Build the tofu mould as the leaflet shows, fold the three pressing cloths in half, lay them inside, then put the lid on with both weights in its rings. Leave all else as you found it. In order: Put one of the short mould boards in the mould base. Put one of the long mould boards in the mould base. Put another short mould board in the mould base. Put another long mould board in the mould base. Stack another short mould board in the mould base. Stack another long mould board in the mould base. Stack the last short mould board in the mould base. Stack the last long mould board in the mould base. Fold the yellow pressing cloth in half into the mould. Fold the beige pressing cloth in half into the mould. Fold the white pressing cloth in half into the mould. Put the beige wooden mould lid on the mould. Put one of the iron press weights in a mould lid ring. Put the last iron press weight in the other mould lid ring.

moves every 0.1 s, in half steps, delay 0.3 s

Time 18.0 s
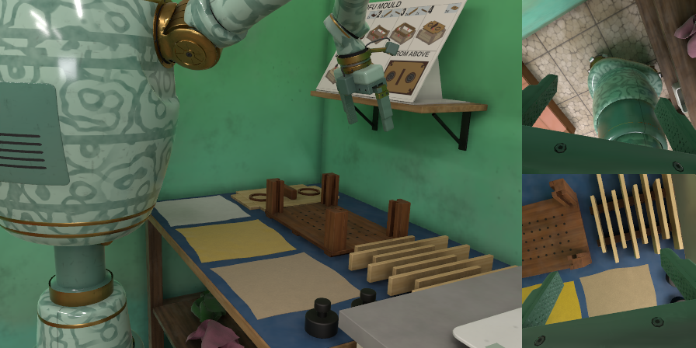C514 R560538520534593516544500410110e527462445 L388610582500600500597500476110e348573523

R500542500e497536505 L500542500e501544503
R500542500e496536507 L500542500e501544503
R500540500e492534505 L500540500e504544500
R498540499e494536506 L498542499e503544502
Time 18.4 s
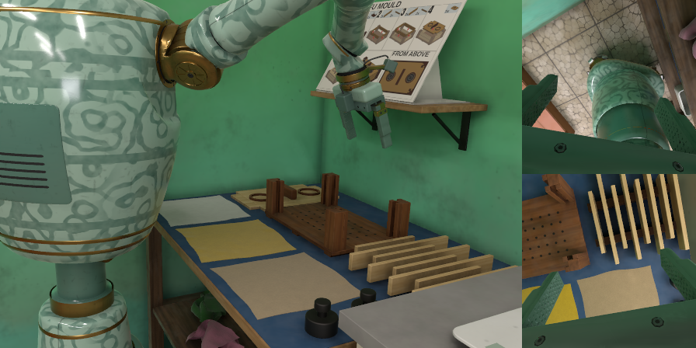C514 R560547520534593516544500410110e526469446 L388619581500600500597500476110e349583523

R498544499e494536506 L498544499e499544502
R500544500e494536506 L500544500e499544502
R500542500e493536508 L500542500e501544503
R500542500e491536507 L500542500e503544502
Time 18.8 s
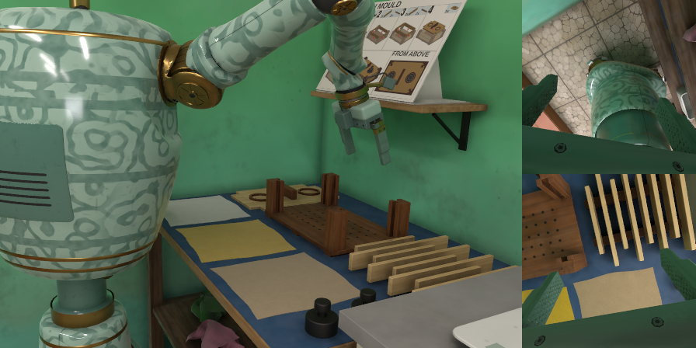C514 R560556520534593516544500410110e525477447 L388628582500600500597500476110e349592523

R500542500e491536507 L500542500e502544501
R500542500e491536507 L500542500e501544503
R498542499e491534507 L500542500e499544502
R498540499e489532507 L498540499e502544501
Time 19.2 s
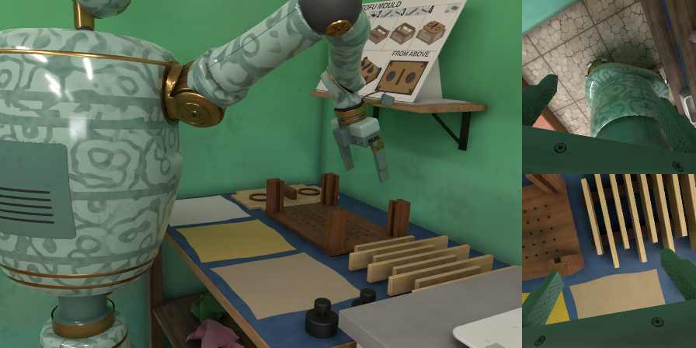C514 R560565520534593516544500410110e523484448 L388637581500600500597500476110e349601523

R498534499e485532505 L498534499e510544499
R498526499500502500500e484526504 L500526500e513540498
R501516498e489516503 L500518500e509526501
R501508498e495506501 L500508500e502512501
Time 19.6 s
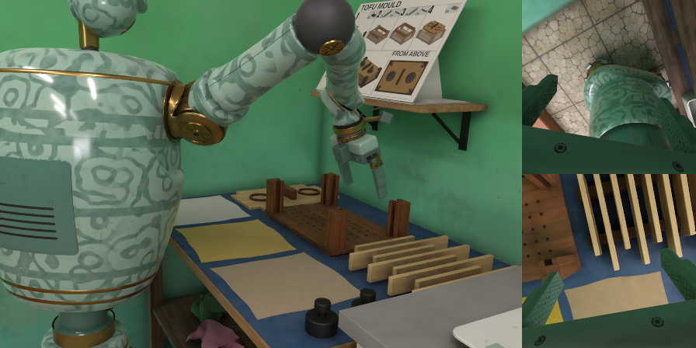C514 R560574520534593516544500410110e521491450 L388645581499600500597501476110e349610523

Re497500501 Le499502502
R498502499
hold
hold
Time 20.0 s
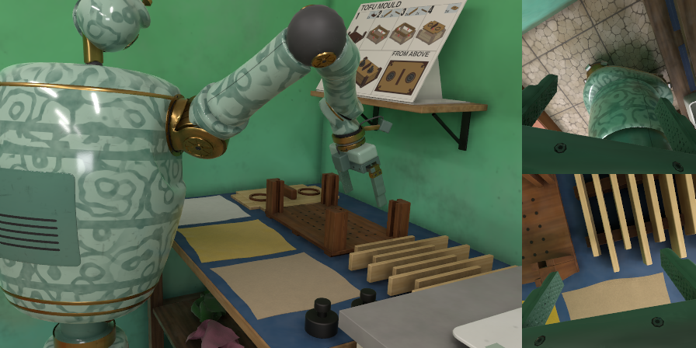C514 R560578520534593516543500410110e519495450 L388649582500600500597500476110e350616523

hold
E500493
E500472
E500443
E500422
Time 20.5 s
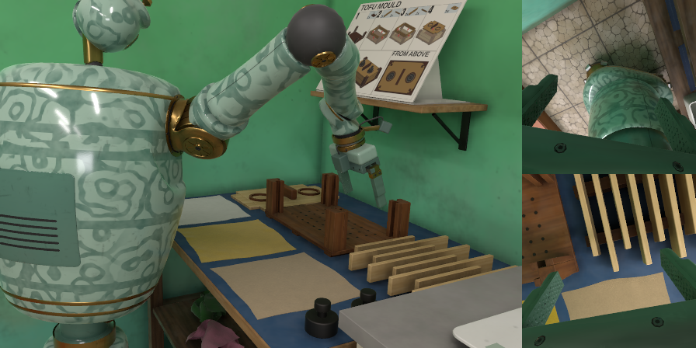C514 R560578520534593516543500410110e519495451 L388649582500600500597500476110e350616523

E500420
E500441
hold
hold
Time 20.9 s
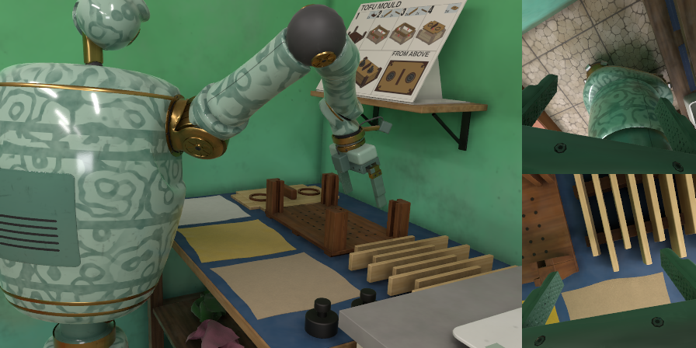C514 R560578520534593516543500410110e519495451 L388649582500600500597500476110e350616523

hold
hold
hold
hold
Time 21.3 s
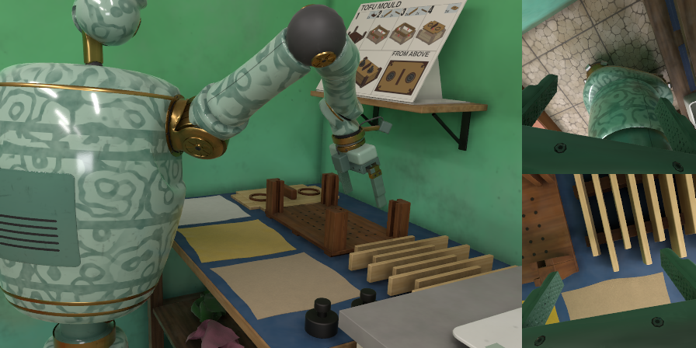C514 R560578520534593516543500410110e519495451 L388649582500600500597500476110e350616523

R511506509502500501488
R524514522502500501464
R541524533
R551530544501500498472
R555532549
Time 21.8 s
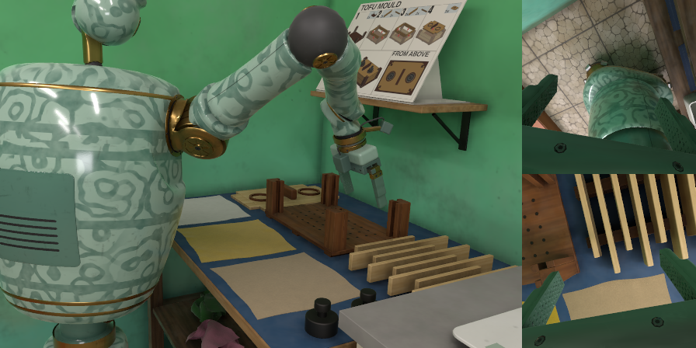C514 R562579522533593516543500410077e522496452 L388649581500600500597500476110e350616523

R555532549501498498480
R556534547
R551538544500500500495
R543550537
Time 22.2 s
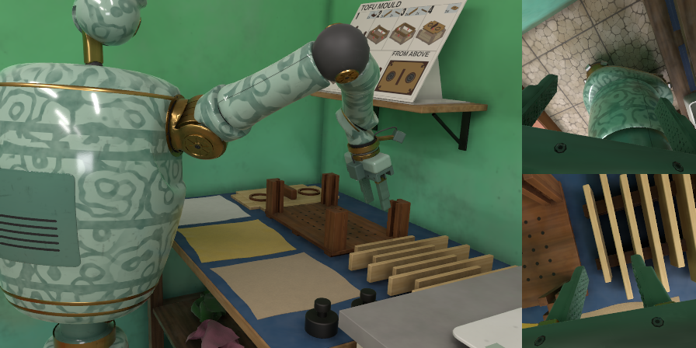C514 R573586532533593517543501410029e533503461 L388649582500600500597500476110e350616523

R534560529
R525556520
R518540513
R509520508
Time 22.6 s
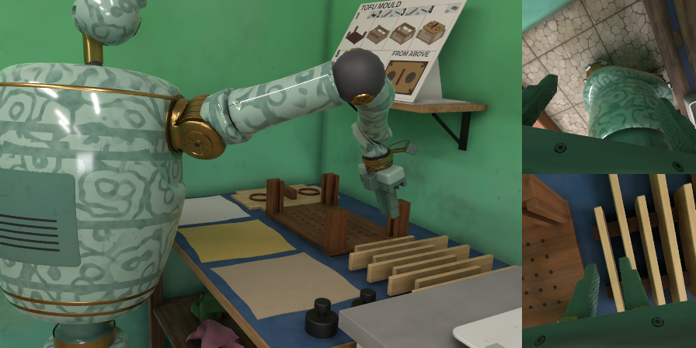C514 R582596540533593517543501410024e541513470 L388650582500600500597500476110e350616523

R503506502499500497497
hold
hold
hold
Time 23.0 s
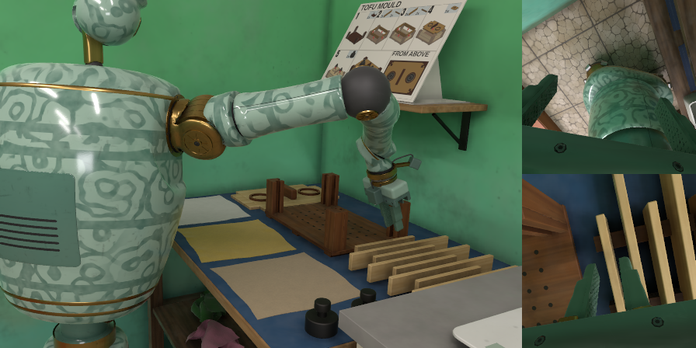C514 R585602542533593517543501410023e544518472 L388649582500600500597500476110e350616523

hold
R500508500
R499518502
R499532502502500501500
R500538500
R500542500
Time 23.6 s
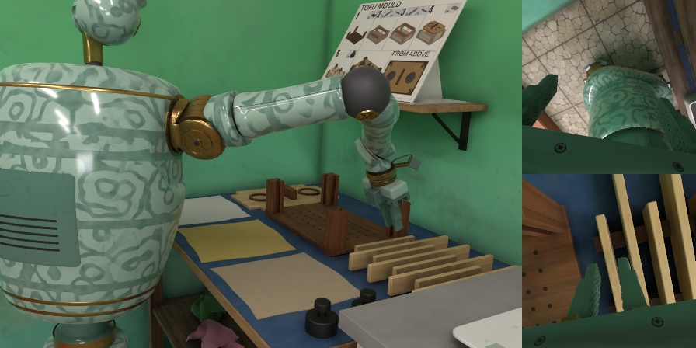C514 R585602542534593516543500410021e544518472 L388650582500600500597500476110e350616523

R500542500
R500536500
R498526499
R498512499
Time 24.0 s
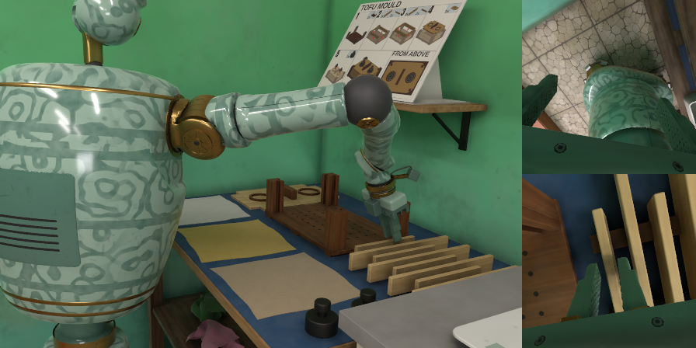C514 R585611542533593517543501410021e546523475 L388650582500600500597500476110e350616523

hold
hold
R500498500501500498479
hold
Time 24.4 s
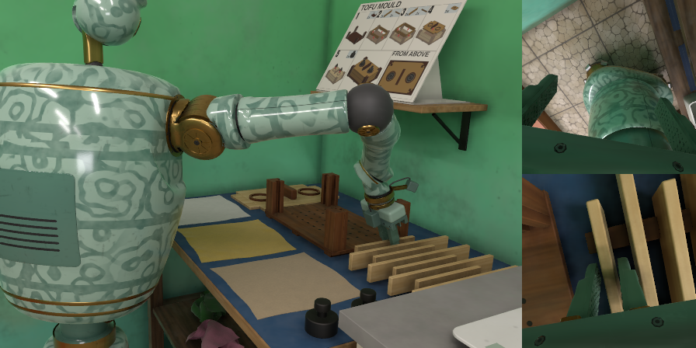C514 R585616542533593517543501410021e546525475 L388650582500600500597500476110e350616523

hold
hold
hold
hold
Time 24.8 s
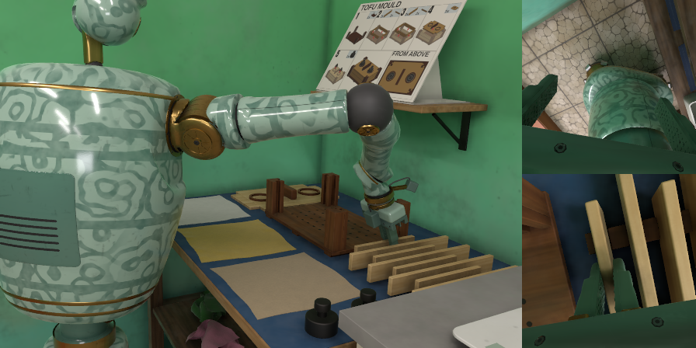C514 R585616542534592517543501410011e546525475 L388650582500600500597500476110e350616523

R500486500
R499470502
R499448502
R499436502
R498430503
R495430509
R496430511
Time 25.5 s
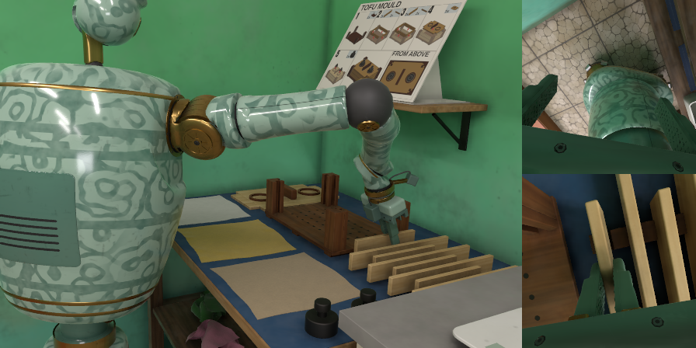C514 R585610542534592517543501410011e545522474 L388650582499600500597501476110e350616523

R494432515500498500500
R491444527
R486458543
R480478553
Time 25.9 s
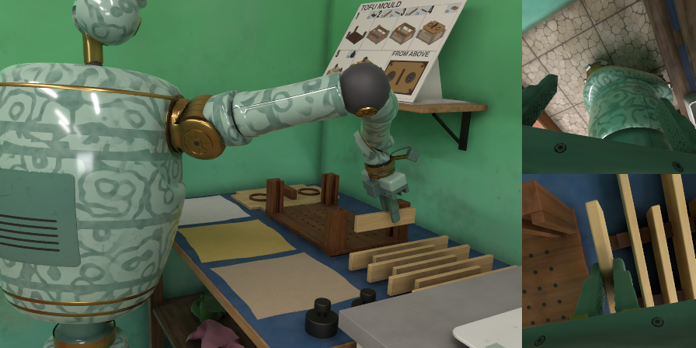C514 R584596544534592517543501410011e543516472 L388650582500600500597500476110e350616523

R477492558
R478500549
R483500536
R490500520
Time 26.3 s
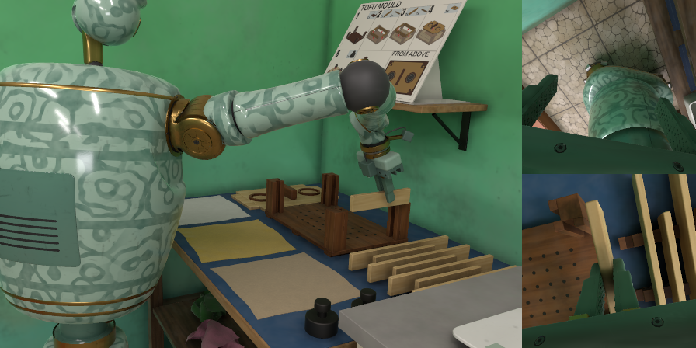C514 R580586553534592518544501410011e545518477 L388650582499600500597501476110e350616523

R496500507
hold
hold
hold
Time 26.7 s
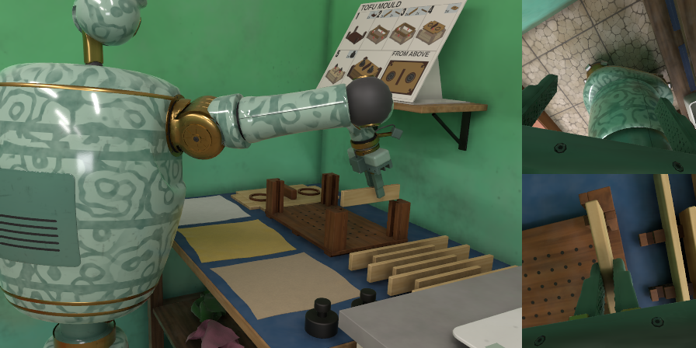C514 R577587559534592518544501410011e547523480 L388650582500600500597501476110e350616523

R498502499498500499500
R497508498
R496514500
R498516499
R500518500
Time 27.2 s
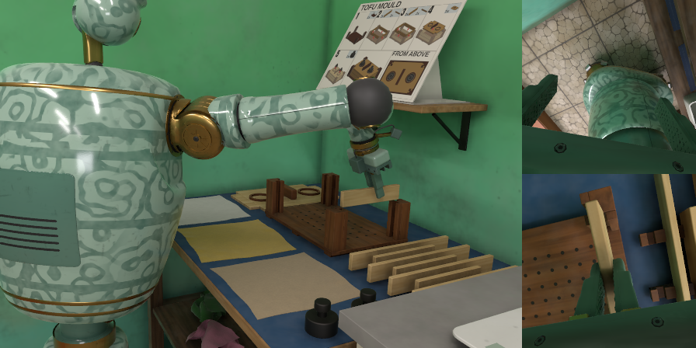C514 R577587559534592517544501410011e547523480 L388650582500600500597500476110e350616523

R500518500
R500512500
hold
hold
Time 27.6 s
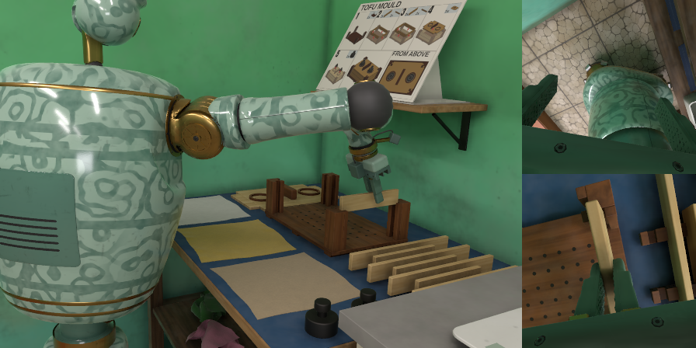C514 R577591559534592517544500410011e547524480 L388650581500600500597500476110e350616523

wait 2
R498508499
R498518499
R498532499
R500540500
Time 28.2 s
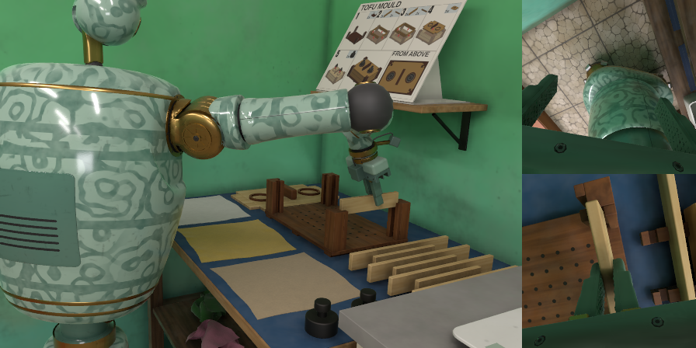C514 R577592559534592517544500410011e547525480 L388650582500600500597500476110e350616523

R500546500
R498546499
R498546499
R498544499
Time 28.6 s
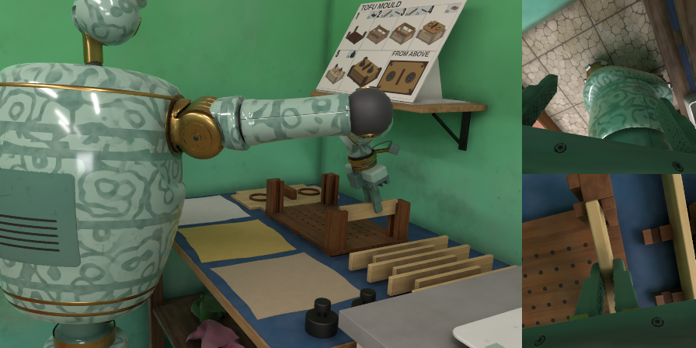C514 R577599559534592517544500410011e548529481 L388650582500600500597500476110e350616523

R498538499
R498526499
R498516499
R498510499
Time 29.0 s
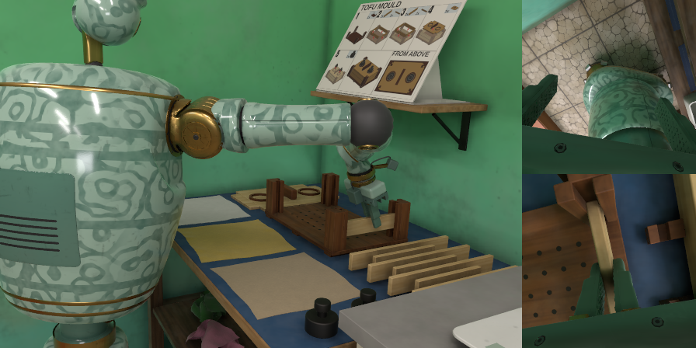C514 R577609559534592517544500410011e549535482 L388650582500600500597500476110e350616523

R498510499
R498508499
R498504499
hold
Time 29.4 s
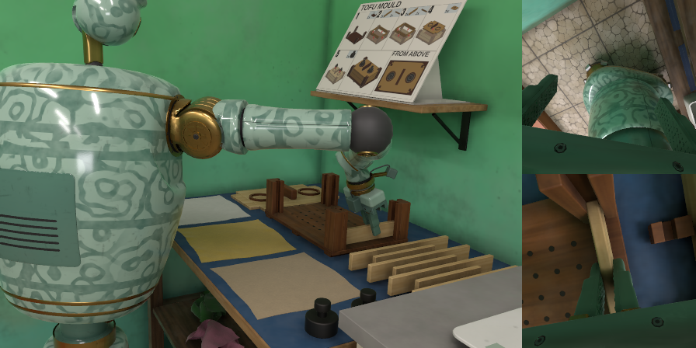C514 R577613559534592517544500410011e549537483 L388650582500600500597500476110e350616523

hold
R498500499500500500512
hold
hold
hold
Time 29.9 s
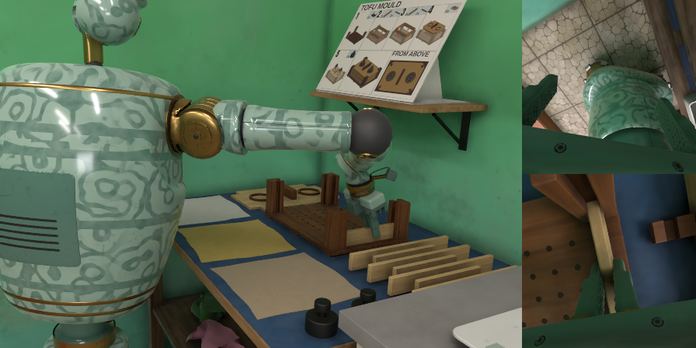C514 R577614559534593517544500410011e549537483 L388650582500600500597500476110e350616523

hold
hold
R500498500
hold
hold
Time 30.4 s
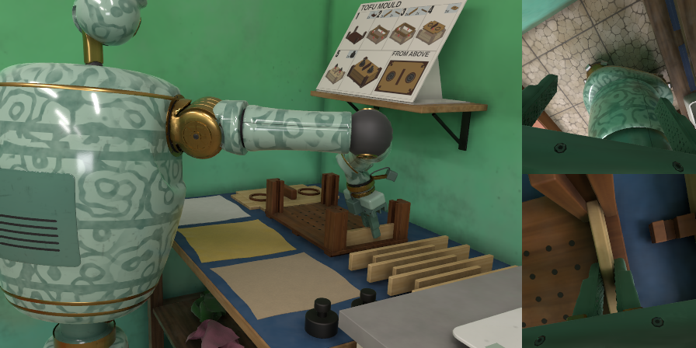C514 R577614559534593517544500410023e549537483 L388650582500600500597500476110e350616523

hold
hold
hold
R500482500
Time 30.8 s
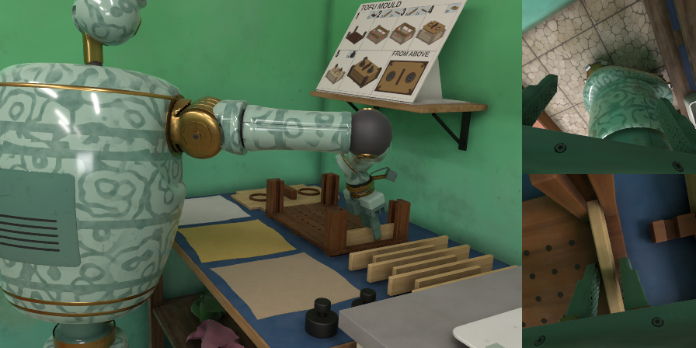C514 R577614559534593517544500410023e549537483 L388650582500600500597500476110e350616523

R500464500
R500442500
R504432498
R521436480502500492500
R540450461507502484500
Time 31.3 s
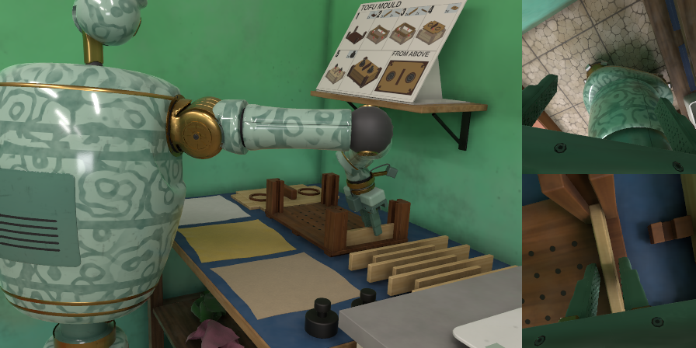C514 R577609559534593517544500410023e549533482 L388650582500600500597500476110e350616523

R549466450511502478500
R553478450512500477500
R555494454511500474500
R558506458512500472500
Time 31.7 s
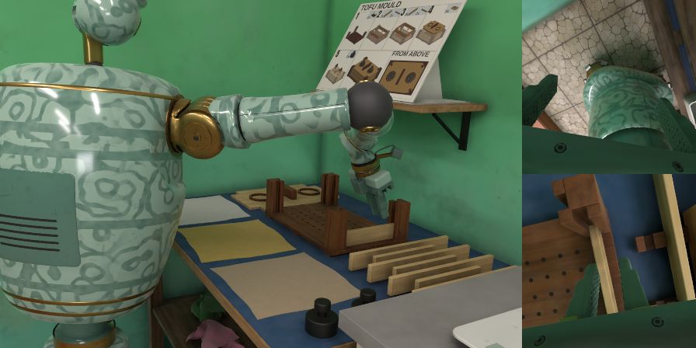C514 R581598556539590519543500410023e547522479 L388650582500600500597500476110e350616523

R555516458515500471500
R550520462514500473500
R538524476511500478500
R522528490508500486500
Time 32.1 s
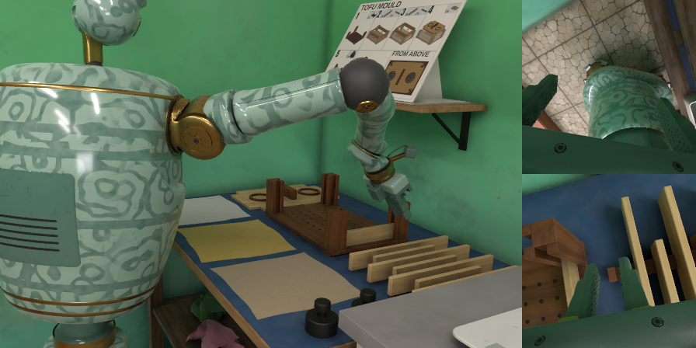C514 R594596545557578527543500410023e543515472 L388650582500600500597500476110e350616523

R511520497504500493500
hold
hold
hold
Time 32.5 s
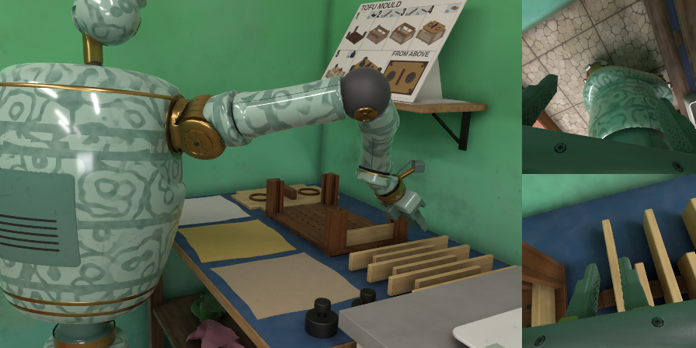C514 R601601541566568532543500410023e543519471 L388650582500600500597500476110e350616523

hold
L500500500
R498496499e499506495 L500504500
Re497506493 L500510500e500510500
Re495504497 L498518499e502518501
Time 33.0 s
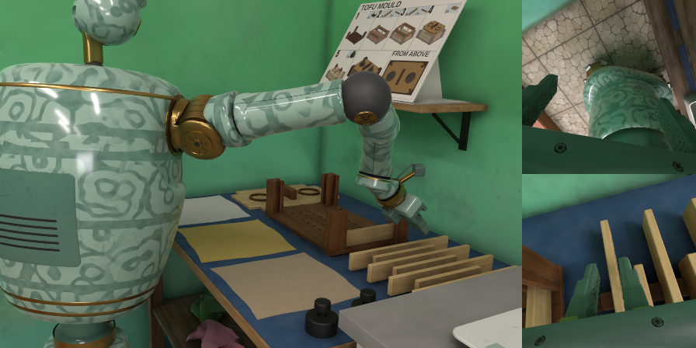C514 R602602540567567532543500410023e544520471 L388650582500600500597500476110e350616523

Re493502500 L498526499e503526499
Re490504501 L498532499e500532500
Re487504502 L500536500e501536503
R501496498e485504502 L500538500e501540503
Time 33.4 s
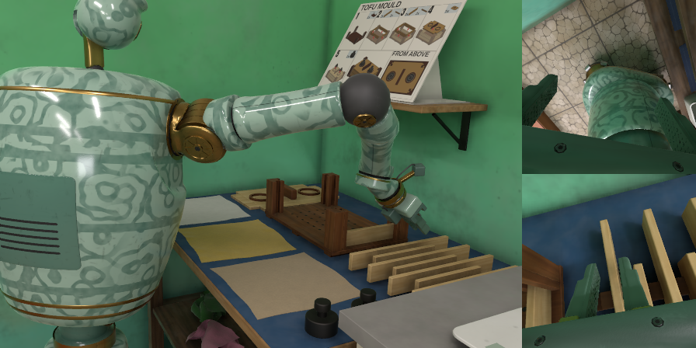C514 R601602540567567532543500410023e543521470 L388652581500600500597500476110e350618523

Re484504504 L500540500e501542503
R500498500e484504504 L498540499e501542503
Re483504506 L500538500e501538503
R500500500e484504507 L500536500e499536502
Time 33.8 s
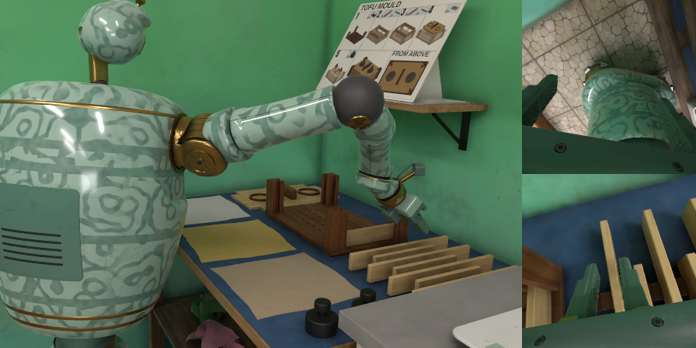C514 R601602540567567532543500410023e541521470 L388660581499600500597501476110e350625523

Re484504507 L500532500e499532502
Re487504506 L498526499e499526502
R501500498e490502506 L500518500e499520502
Re495502504 L500512500e499512502
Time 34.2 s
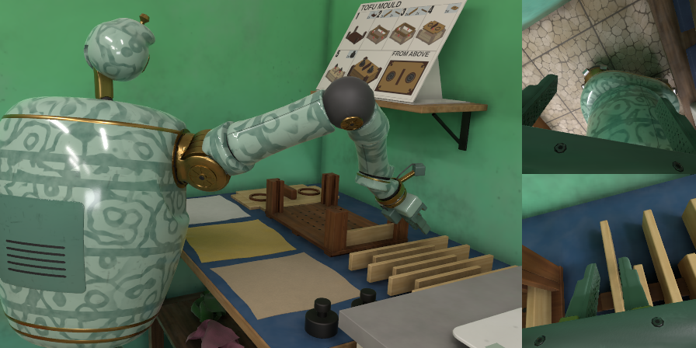C514 R601602540567567532543500410023e537522471 L388669581499600500597501476110e349634523

Le499504502
hold
R500500500
hold
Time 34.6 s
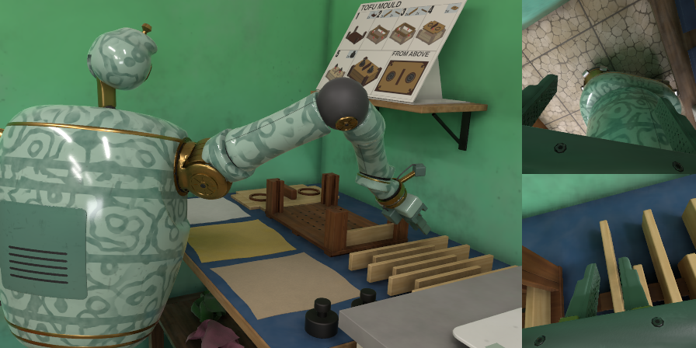C514 R601602540567567532543500410023e534523472 L388672582499600500597501476110e349638523

hold
R500508500
R500518500
R500528500
R498536499
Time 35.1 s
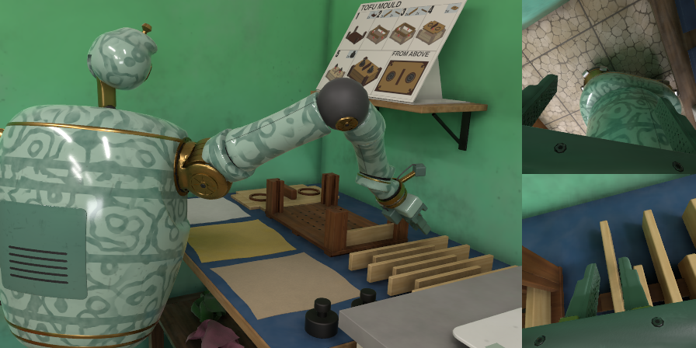C514 R601602540567567532543500410023e535523472 L388672582499600500597501476110e349638523

R497540501
R497538501
R500532500
R500522500
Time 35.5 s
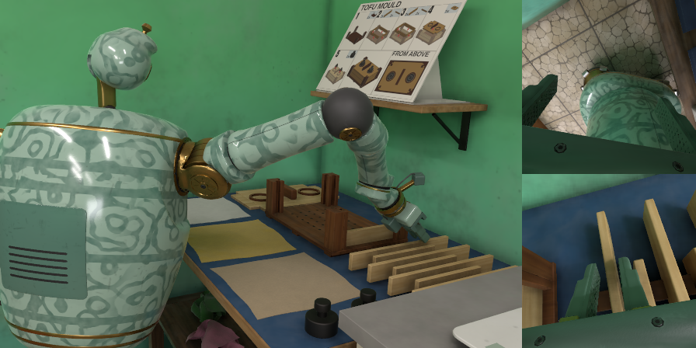C514 R601610540567567532543500410023e538529472 L388672582500600500597500476110e349638523

R498512499
hold
hold
R500500500500500500477
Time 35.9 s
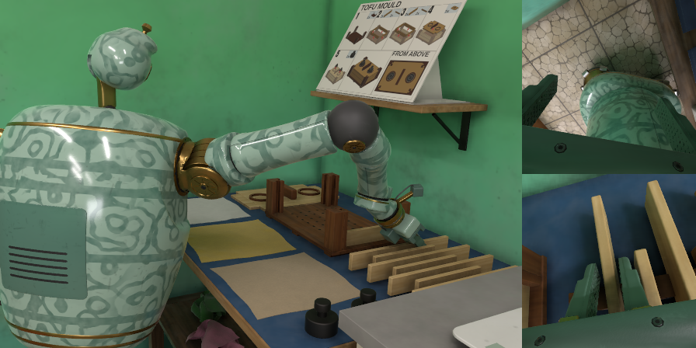C514 R602615541567567532543500410023e540533472 L388672582500600500597501476110e349638523

hold
hold
hold
hold
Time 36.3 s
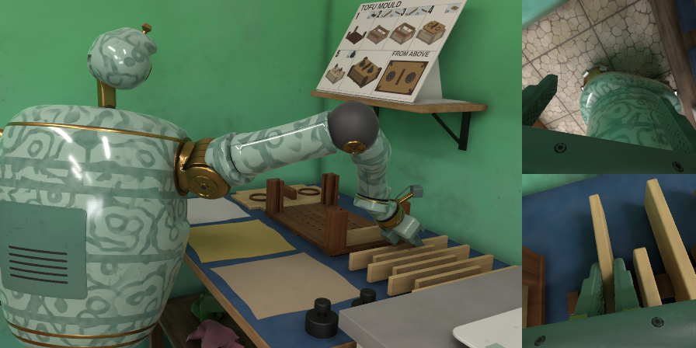C514 R601615540567567532543500410011e540533472 L388672582500600500597501476110e349638523

hold
R500480500
R500460500
R498432499e474448501
R496416500e465434505
R492408502e458428508
R487412506500498500500e457432509
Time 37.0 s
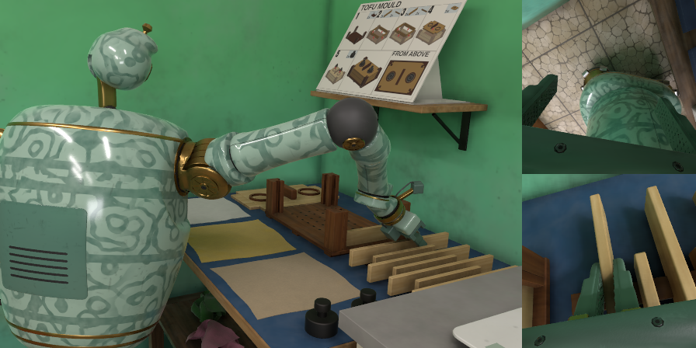C514 R601610541567567532543500410011e537527472 L388672582499600500597501476110e349638523

R478428522502486501500e459442510
R467444541502472501500e467454513
R461462549502466501500e475464515
R462474552500466500500e483470520
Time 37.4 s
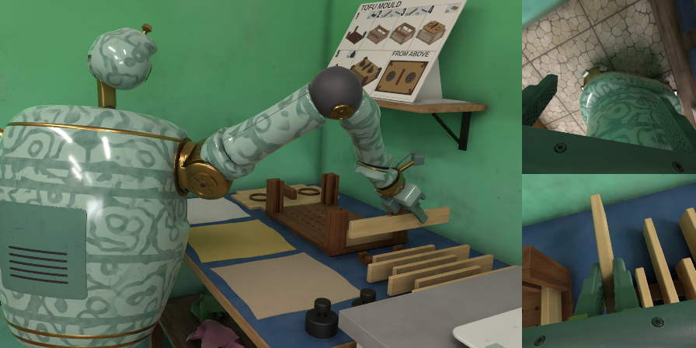C514 R599591542566567533545500411011e528514474 L388672582499600500597501476110e349638523

R464486553500464500500e493478528
R466494557502464501500e498482534
R467500555502466501500e499482541
R467500555503466499500
